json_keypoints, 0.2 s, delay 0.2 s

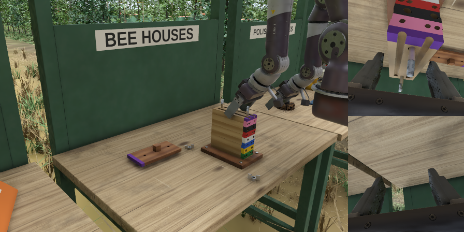R 507 -189 113, 64 1 -77, -1 100 0, 76. L 415 157 176, 56 7 -83, -13 99 0, 76. Base. Camera -268 900 514, 77 -54 -34, -57 -82 0
{"right": {"points": [431.1, -190.3, 205.8, 507.8, -237.4, 113.0, 507.0, -141.2, 113.3]}, "left": {"points": [347.8, 148.4, 274.8, 408.2, 204.8, 175.4, 421.0, 109.6, 175.6]}, "base": [0.0, 0.0, 0.000]}

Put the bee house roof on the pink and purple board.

{"right": {"points": [430.0, -190.6, 206.2, 506.8, -237.7, 113.5, 506.0, -141.6, 113.8]}, "left": {"points": [346.6, 189.2, 311.9, 407.8, 244.3, 212.8, 420.2, 151.3, 213.1]}}
